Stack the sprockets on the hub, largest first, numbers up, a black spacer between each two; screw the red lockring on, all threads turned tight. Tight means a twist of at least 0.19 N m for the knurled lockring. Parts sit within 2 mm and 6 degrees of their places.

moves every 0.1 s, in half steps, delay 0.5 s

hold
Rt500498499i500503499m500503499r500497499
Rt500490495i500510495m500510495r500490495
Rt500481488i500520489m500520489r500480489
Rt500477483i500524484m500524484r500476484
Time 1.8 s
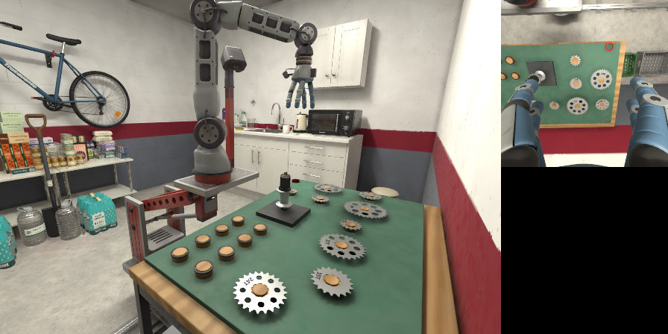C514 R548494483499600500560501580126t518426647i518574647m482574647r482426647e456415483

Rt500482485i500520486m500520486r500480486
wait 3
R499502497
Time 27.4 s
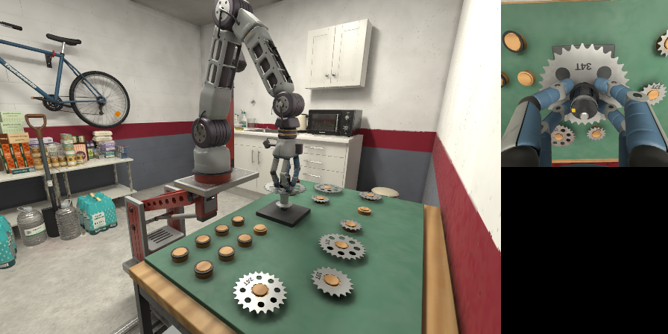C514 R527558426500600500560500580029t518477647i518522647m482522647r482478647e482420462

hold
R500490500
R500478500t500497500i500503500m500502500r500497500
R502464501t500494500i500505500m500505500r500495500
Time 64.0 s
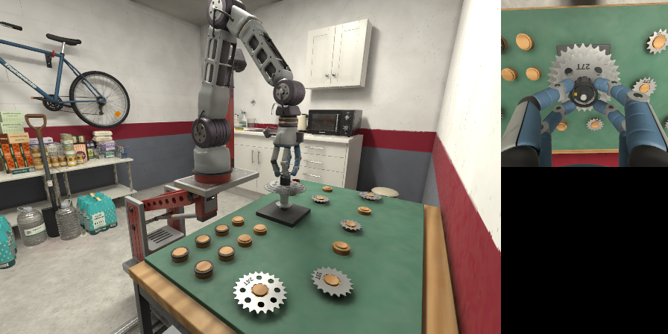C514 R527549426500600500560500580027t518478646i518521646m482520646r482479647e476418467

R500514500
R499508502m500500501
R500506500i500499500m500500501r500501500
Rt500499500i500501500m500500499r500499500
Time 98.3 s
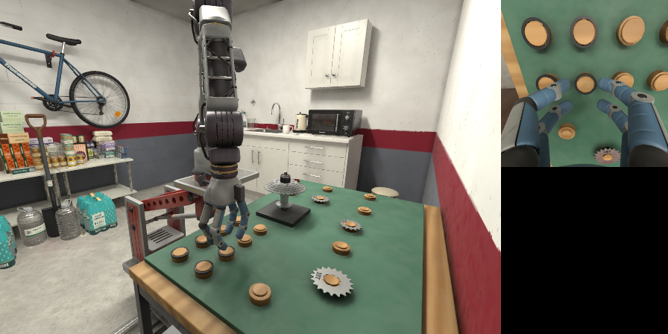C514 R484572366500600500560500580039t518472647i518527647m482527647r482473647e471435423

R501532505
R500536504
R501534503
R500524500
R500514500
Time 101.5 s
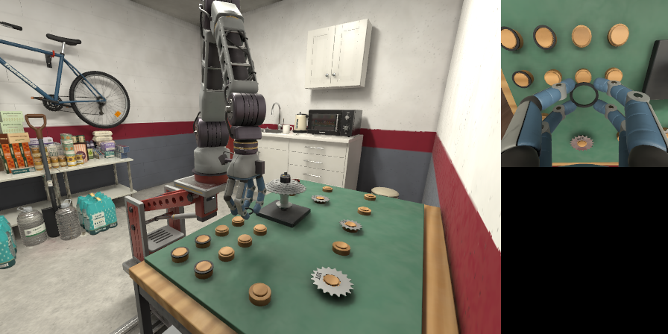C514 R497560384500600500560500580025t518480647i518521646m482521646r482480646e474426441

R559472581
R554480574
R547492563
R538498553
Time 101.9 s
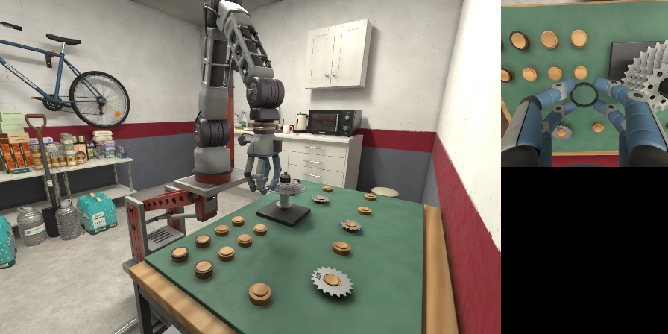C514 R509550400500600499560501580025t518480647i518521646m482521646r482480646e474420456

R528504540
R519506527
R511506513
hold
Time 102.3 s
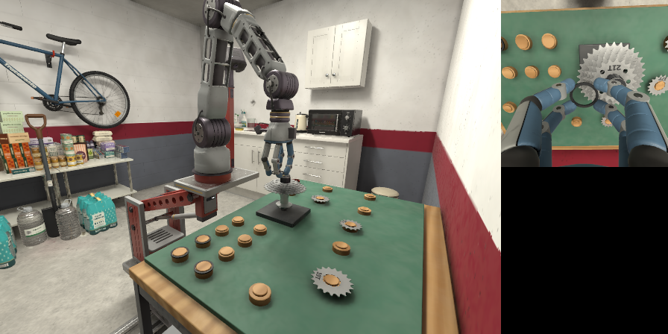C514 R520544417499600499560501580025t518480647i518521646m482521646r482480646e473418467

R500500500501500498500
hold
R500500500
R500502500
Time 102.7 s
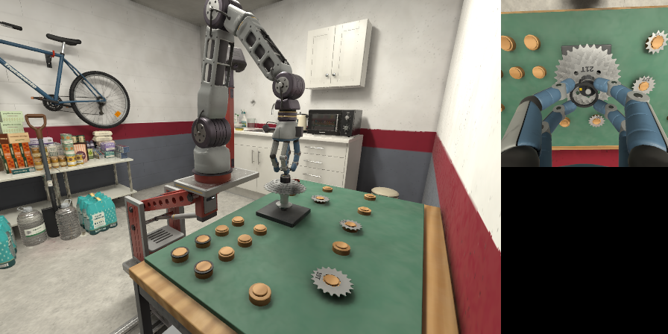C514 R526544425500600500560501580025t518480647i518521646m482521646r482480646e474418469

R500510500
R501518503
R502522501
R499518502
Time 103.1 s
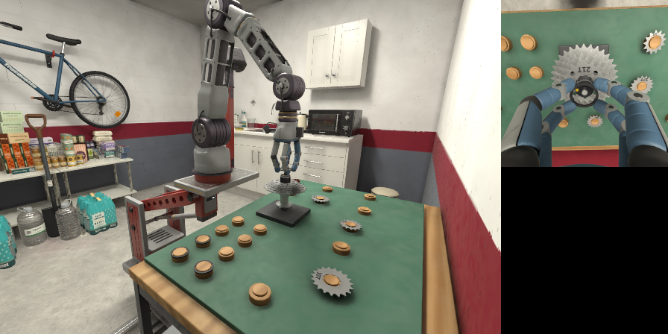C514 R527545426500600500560500580025t518480647i518521646m482521646r482480646e474418469

R500518500
R500518500
R500520500
R500516500
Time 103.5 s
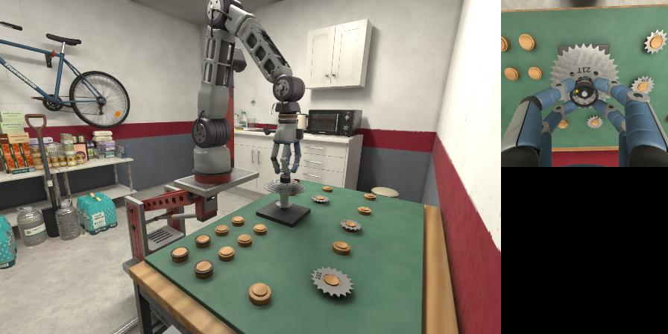C514 R527547426500600500560500580025t518480647i518521646m482521646r482480646e475418468

R500512500
R500510500i500498500m500498500r500501500
Rt500501500i500499500m500499500
Rt500499500i500501500m500501500r500499500
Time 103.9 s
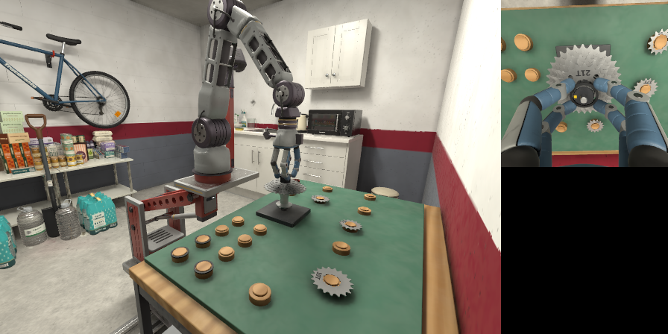C514 R527551426500600500560500580025t518480647i518521646m482521646r482480646e477419466

hold
Rt500498500i500501500m500501500r500499500
Rt500498500i500502500m500502500r500498500
Rt500496500i500504500m500504500r500496500
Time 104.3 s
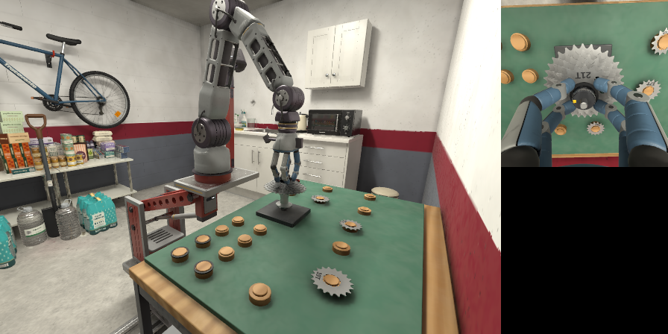C514 R527553426500600500560500580025t518480647i518521646m482521647r482480647e479419465

Rt500493500i500506500m500506500r500494500
Rt500493500i500507500m500506500r500494500
Ri500506500m500506500r500494500
Rt500497500i500505500
Rt500499500i500501500m500501500r500498500
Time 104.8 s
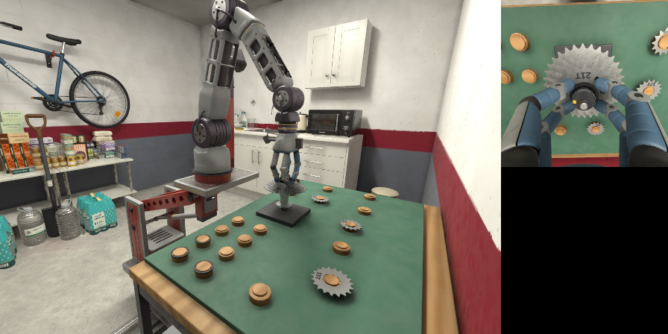C514 R527553426500600500560500580028t518478647i518522646m482522647r482478647e479419465

Rt500502500i500498500m500497500r500503500
Ri500497500
hold
R500500500t500503499i500495499m500496499r500504499
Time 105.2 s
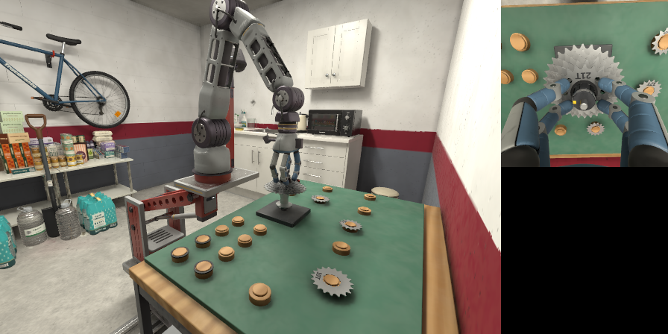C514 R527553426500600500560500580041t518472647i518528646m482528646r482473646e479419465

R500492500t500507498i500489498m500490498r500510498
R501480498t500509498i500488497m500488497r500512497
R500468496t500499500i500499500m500498500r500501500
R503460488t500482502i500519502m500518502r500481502
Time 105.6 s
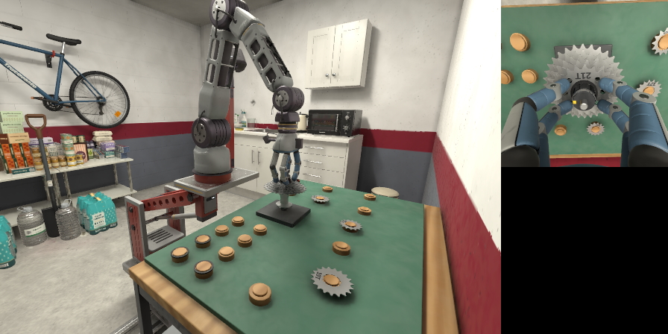C514 R527553426500600500560500580040t518473646i518528646m482527646r482474646e479419465

R505458468t500472502i500531503m500532503r500468503
R508462447t500476501i500527501m500528501r500472501
R512474421
R515488404m500507499
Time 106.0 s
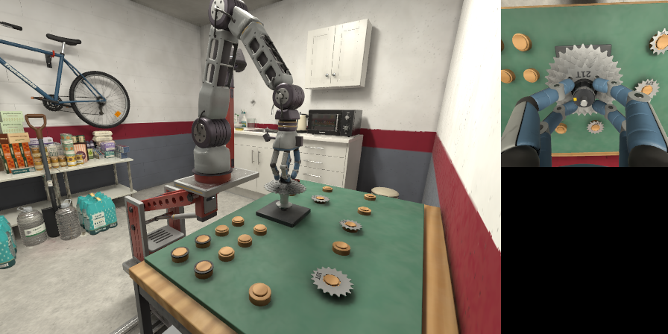C514 R527551426500600500560500580022t518480645i518518644m482517644r482483644e478419466

R516506395i500503500r500497500
R515514393
R516522391m500501500
R516526391
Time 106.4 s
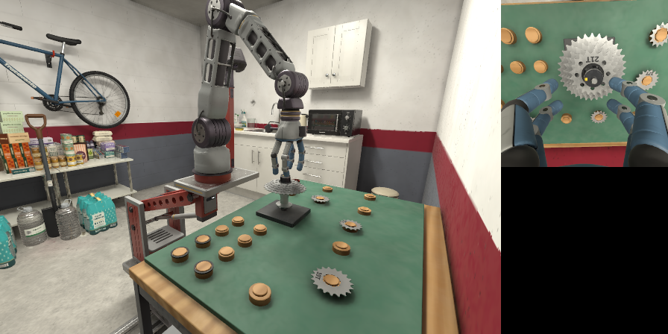C514 R528543419500600500560500580077t518453647i518546647m482545647r482455647e475418467

R516532395
R515534397
R516538398
R516542398
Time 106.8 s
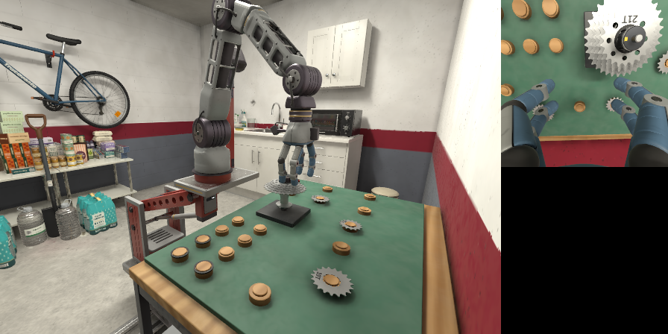C514 R531544397500600501560499580084t518450647i518550647m482549646r482450647e482422455

R515546400
R513550403
R514552410
R512552421
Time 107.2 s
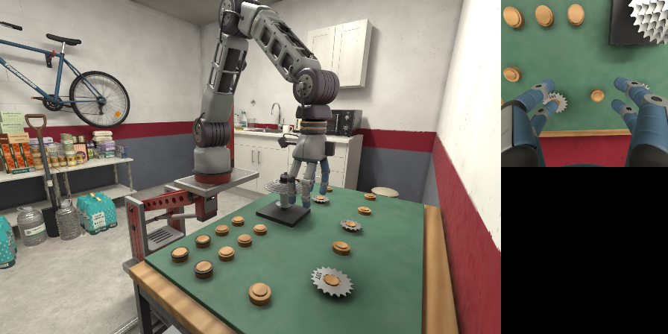C514 R535550376500600501560499580084t518450647i518550647m482550647r482450647e490431439

R509548438
R506546455
R505538473
R503530483
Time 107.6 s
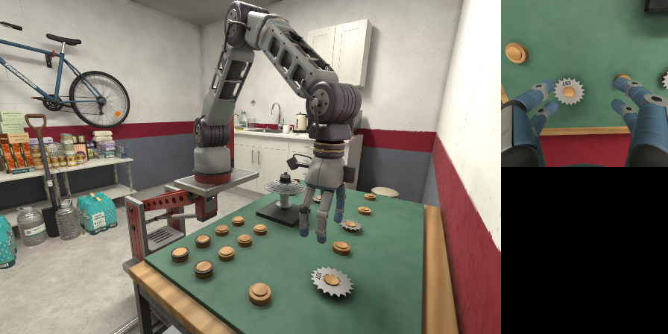C514 R538560356500600501560499580084t518450647i518550647m482550647r482450647e495443423

hold
R501504498
hold
hold
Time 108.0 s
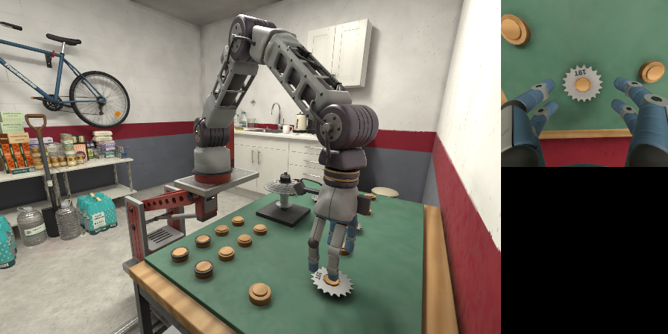C514 R540569344500600501560499580084t518450647i518550647m482550647r482450647e499455412

R499510502499492502500t500502500i500498500m500498500r500501500
R501522503499484502500t500503500i500496500m500496500r500503500
R500532504500480500500
R500536504500482500500t500499500i500499500m500499500r500501500
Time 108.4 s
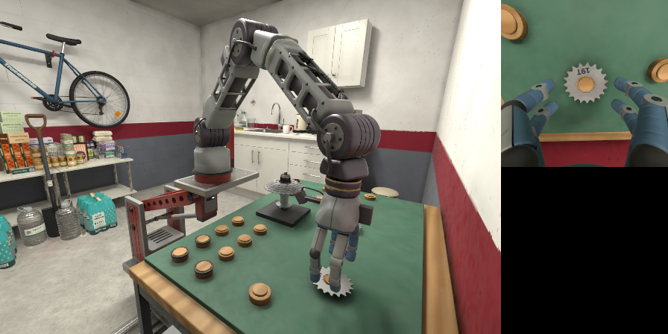C514 R540572342500600500560499580084t518450647i518550647m482550647r482450647e500458410

R500532504500488500500t500499500m500501500
R502526501i500501500
R500512500
hold
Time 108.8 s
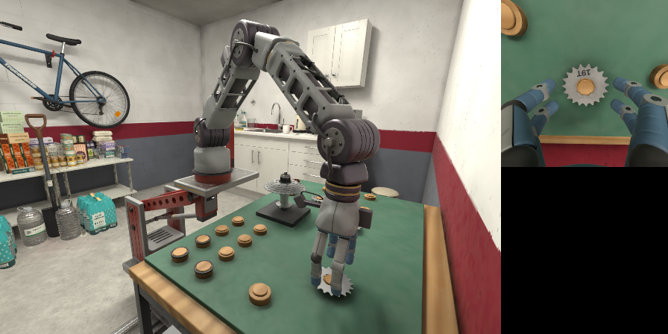C514 R540575343500600500554500584080t518452647i518548647m482548647r482451647e501458409

hold
Rt500502500i500498500m500498500r500501500
Rt500505500i500495500m500495500r500505500
hold
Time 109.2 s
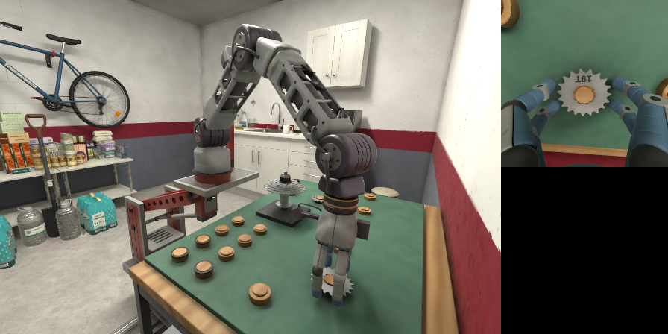C514 R540581343500600500548500588080t518451647i518548647m482547647r482452647e502461408

Ri500495500m500495500r500505500
Rt500503500i500495500m500495500r500505500
Rt500504500r500500499
Rt500499500i500499500m500499500
Rt500501500i500497500m500497500r500504500
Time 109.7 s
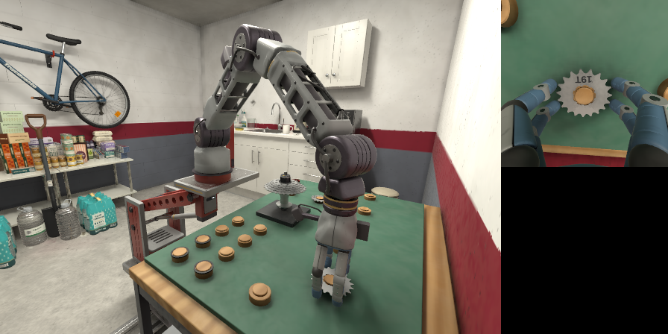C514 R540581343500600500548500587075t518454647i518545647m482545647r482454647e502461408

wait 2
R500492500
R500482500r500503500
R499472502
R499468509
R497462524
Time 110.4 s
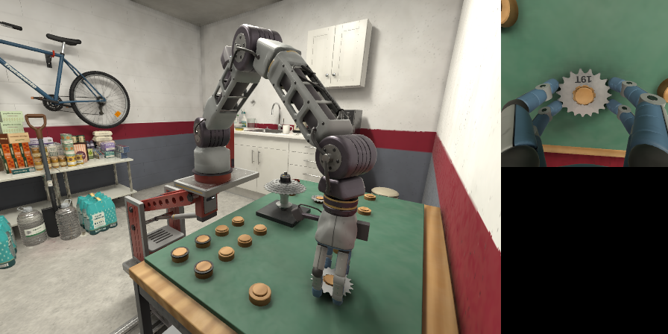C514 R540581343500600500548500587070t519456647i518542647m482542647r482457647e502461408

R494458541
R489454561
R489454577500502500500
R486452590500504500500
